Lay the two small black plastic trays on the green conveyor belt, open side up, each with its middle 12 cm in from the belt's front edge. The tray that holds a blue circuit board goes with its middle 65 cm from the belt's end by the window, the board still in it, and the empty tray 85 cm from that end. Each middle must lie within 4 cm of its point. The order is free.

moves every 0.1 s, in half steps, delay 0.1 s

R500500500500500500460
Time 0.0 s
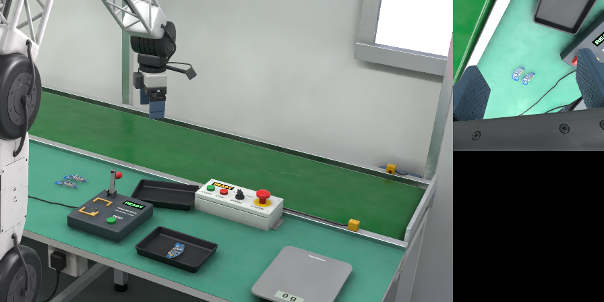C524 R464671689500600500534500406094e428530567

R501506487500496500460
R500516466498490499460
R503528439498484499460
R503538418498478499460
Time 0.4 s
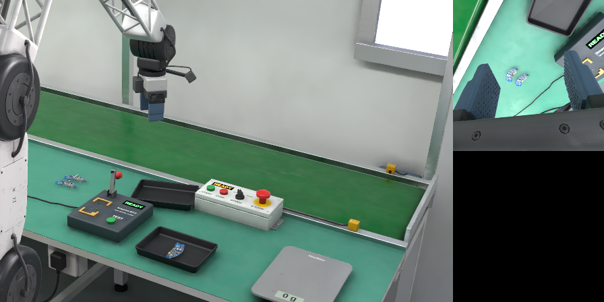C524 R464672686500600500537500407070e428530566

R506542405497474497468
R507544400497472497500
R506546399497470497500
R503544399497470497500
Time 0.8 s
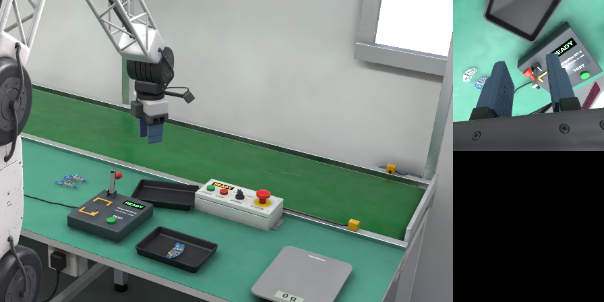C524 R466682664502600499555498417030e427527557

R504544400497472497500
R504546400497472497500
R504548400497470497500
R506550399494470498500
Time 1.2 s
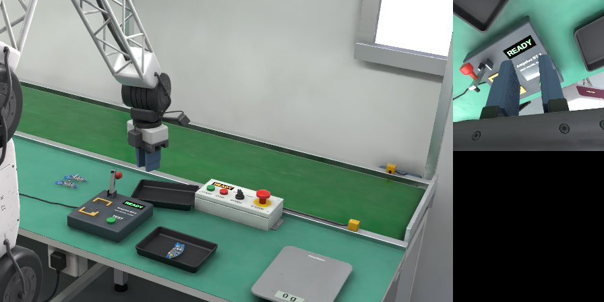C524 R467692643505600498572495431024e426526548

R506552405494472498500
R506556407497472497500
R507564416497472497500
R508568427497474497500
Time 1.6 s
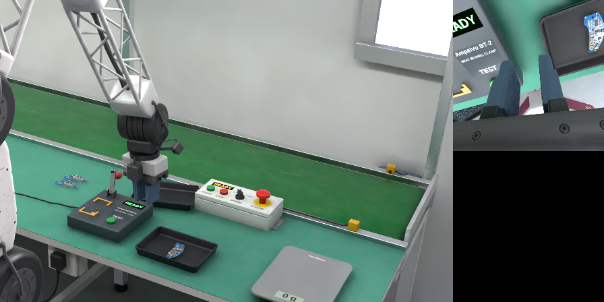C524 R469704623507600496585492448024e427526543

R505562449498482499500
R504548471498490499500
R502530489
hold
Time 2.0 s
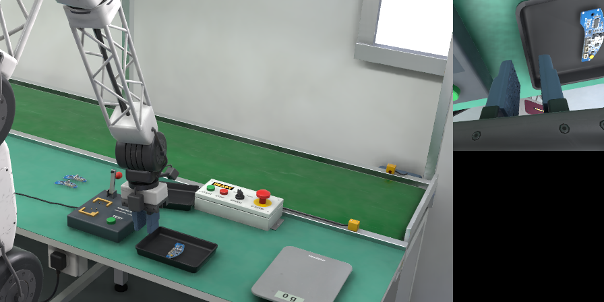C524 R470716613508600496591491459024e430529546

hold
R502502501
R503514503500502500500
R503526503
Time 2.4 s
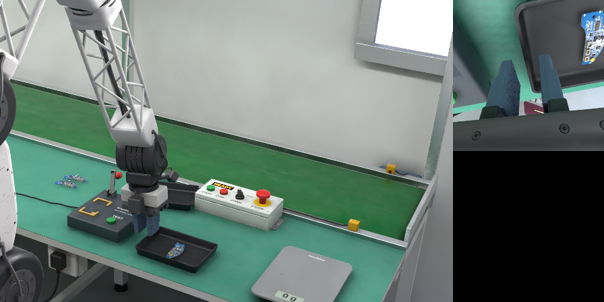C524 R471717613509600496590490458024e431530548

R503528503
R503526503501502498500
R503520503
R502514501
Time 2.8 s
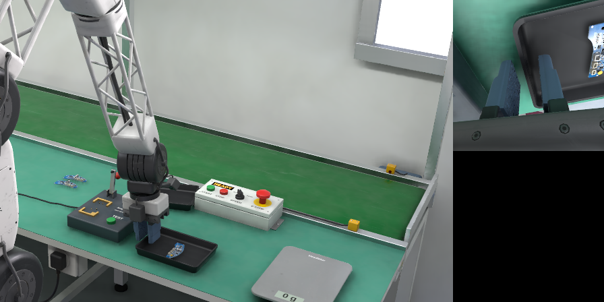C524 R471723614509600496590490457024e434533553

R502508501
hold
hold
R500498500500500500476
hold
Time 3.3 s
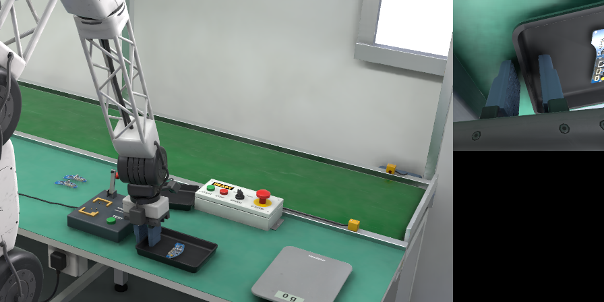C524 R471724614509600496590490457024e435534555

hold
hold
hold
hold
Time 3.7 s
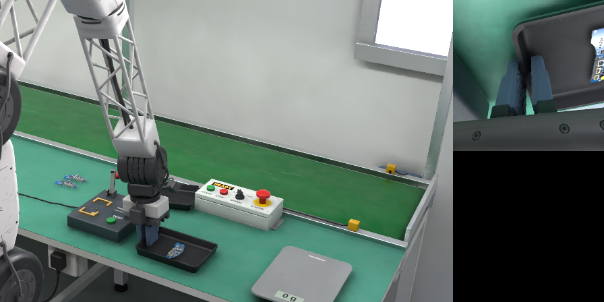C524 R471724614509600496590490457010e435534555

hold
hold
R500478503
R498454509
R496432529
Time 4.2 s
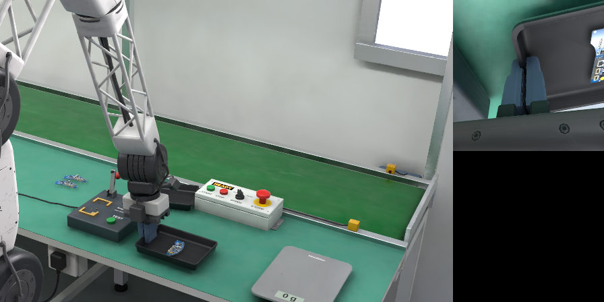C524 R471721614509600496590490457003e434533553

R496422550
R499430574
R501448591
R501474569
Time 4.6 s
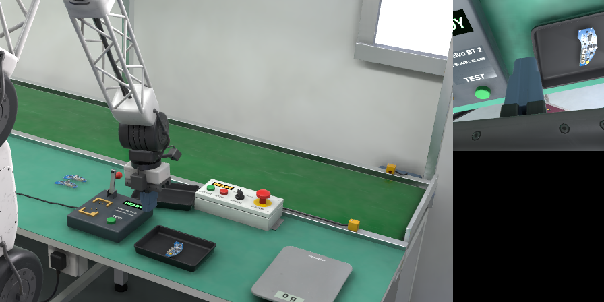C524 R471706627509600496590490457000e429528546

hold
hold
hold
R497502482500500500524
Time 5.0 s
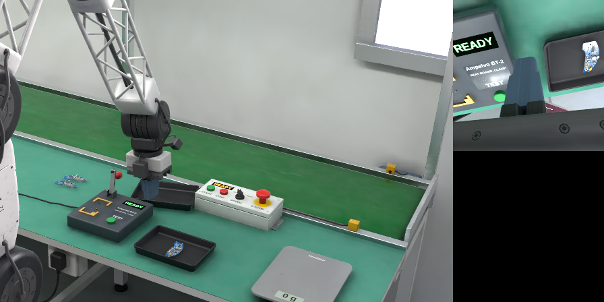C524 R471704633509600496590490457000e429529550

R494504461
R492514440500498500500
R491524431
R494538437
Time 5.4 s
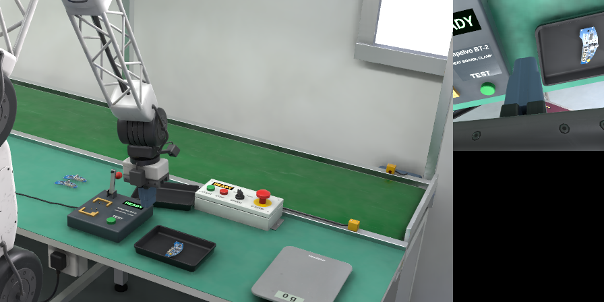C524 R469706623509600496590490458000e428528546

R498548451
R499544470
R501532487
R500518497
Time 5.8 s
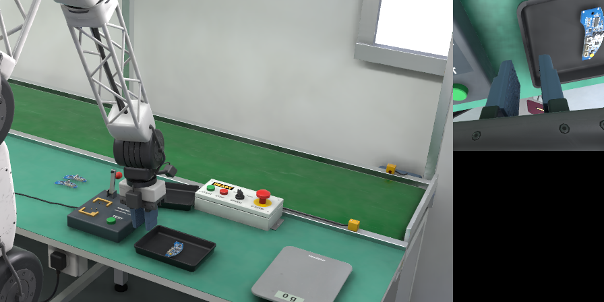C524 R469715615509600496590490458024e429529546

hold
hold
hold
R503512500
R506526500
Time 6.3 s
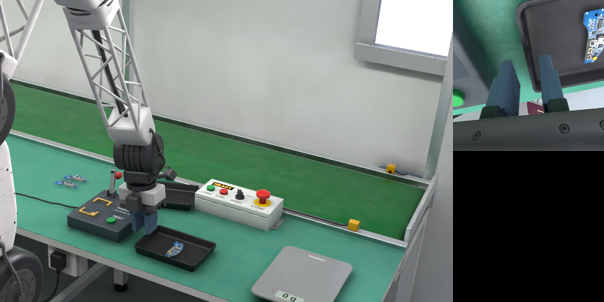C524 R469717615509600496590490458024e430530548

R506530500500500503500
R504526501
R504520501500502500500
R503514500
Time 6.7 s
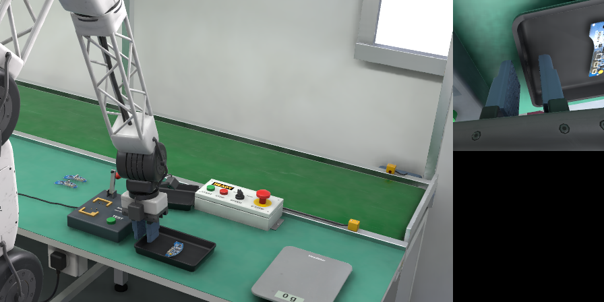C524 R470723615508600496590491458024e434533553

hold
R500502500
R499500502500500500476
hold
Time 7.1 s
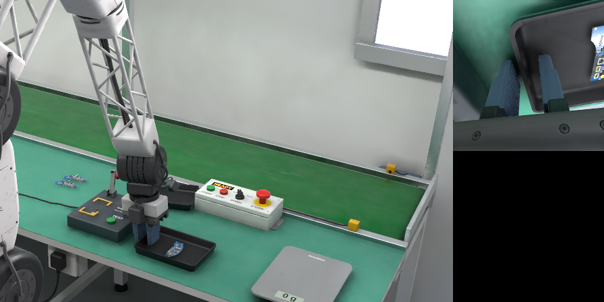C524 R471724615508600496590491457024e435534555

R500500500
hold
hold
hold
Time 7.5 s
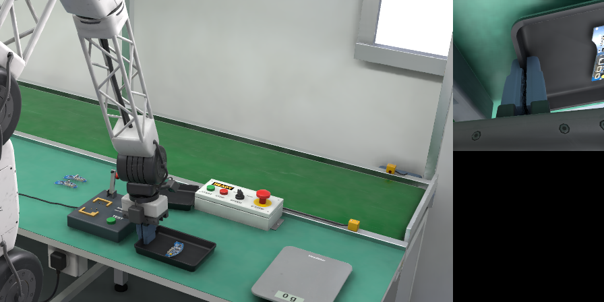C524 R470724615508600496590491457003e435534555

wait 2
R497478503
R496452510
R498430527
R498422548
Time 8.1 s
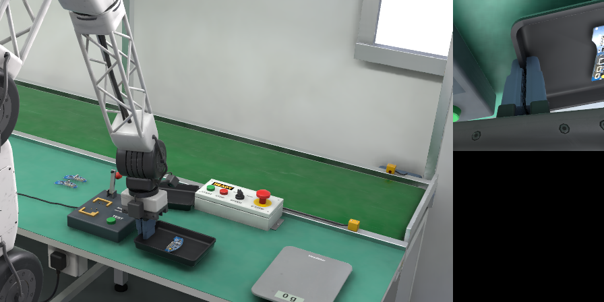C524 R470719616508600496590491457002e432532551

R501430572
R502448592
R504468602
R507480607
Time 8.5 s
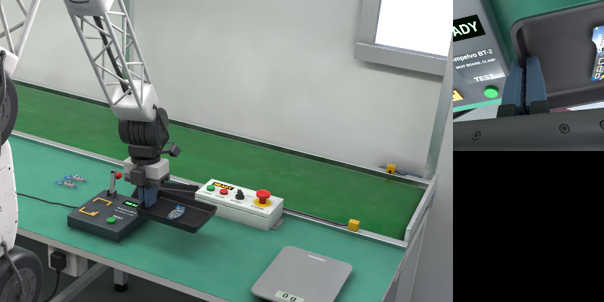C524 R470705630508600496590491457002e428528548

R509494609
R509500609
R508502610
R509502609
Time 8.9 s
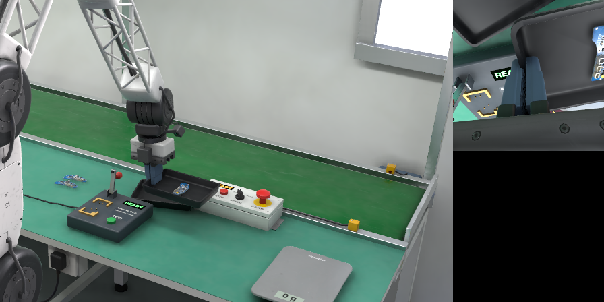C524 R471703653508600495590491457002e431532562

R509502609
R509502609
R509504609
R509504609
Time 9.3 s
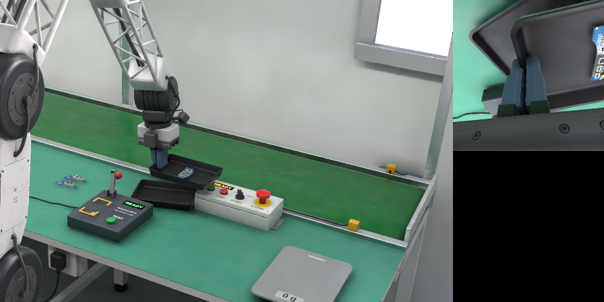C524 R472703676508600495590491457002e434539578

R508502610
R509504609
R510506607
R509510609
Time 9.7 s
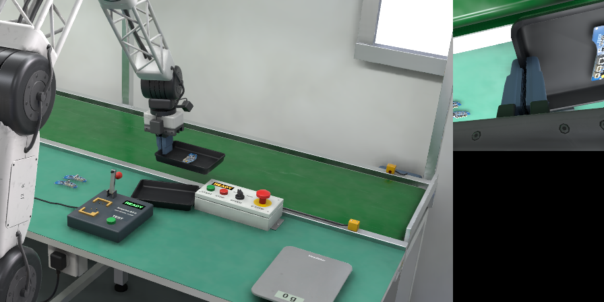C524 R474704700508600495590491457002e437547593

R509516609
R510528604
R511542594
R513556583501498498500
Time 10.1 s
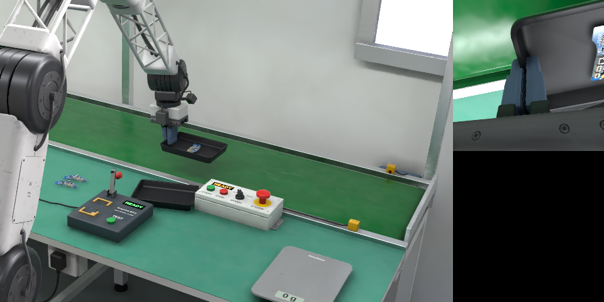C524 R475707723508600495590491457002e439558609

R511564555
R508560528
R505544510
R503528503
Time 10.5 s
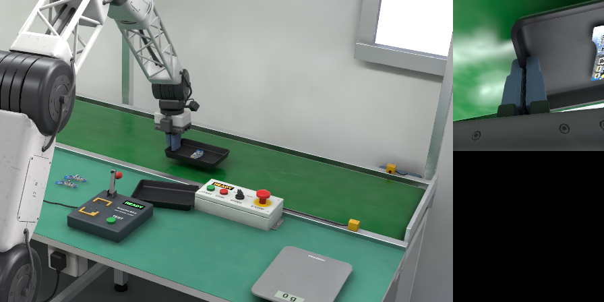C524 R477720735508600496590490458002e442569622

R501512498
hold
R500500500
hold
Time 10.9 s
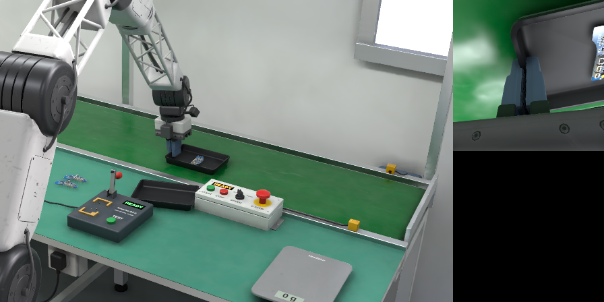C524 R477723736508600496590491458002e442571623

R500500500500500500522
hold
hold
hold
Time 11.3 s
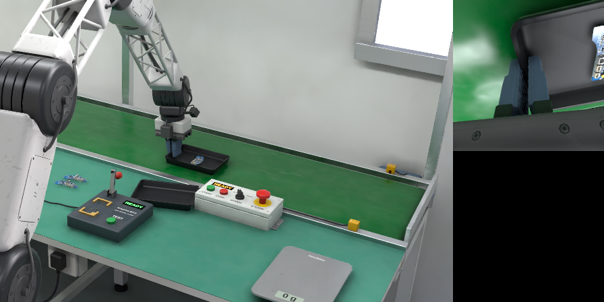C524 R477723736508600496590491458013e442571623

hold
hold
R500498500
R498478496
R497456492500502500500
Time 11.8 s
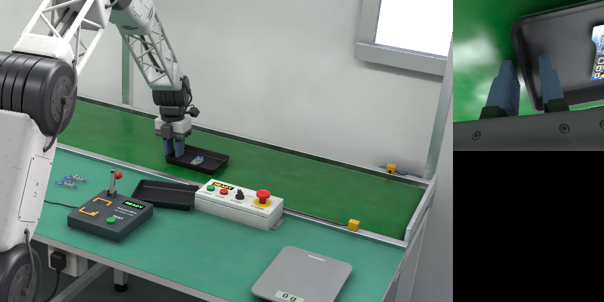C524 R477723735508600496590491458024e442571623

R496448480500514500500
R496454468500526500500
R499466459500534500500
R499474452500538500500
